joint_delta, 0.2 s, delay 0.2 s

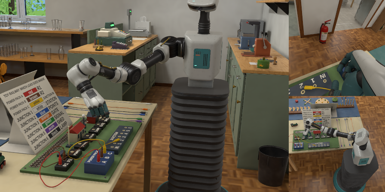R joints 66 31 46 58 -104 -44, 587 -390 930, -23 26 -94, 74 67 0, 11, tips 17 28 106, 18 66 107, 6 44 74, -10 41 66, -21 39 60. Torso joints 293. Base. Camera 1941 48 1416, -95 -18 -26, -20 98 2

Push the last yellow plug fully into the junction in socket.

R600494298457508422500t500500500i500500500m500499500r500500500l500500500 T502
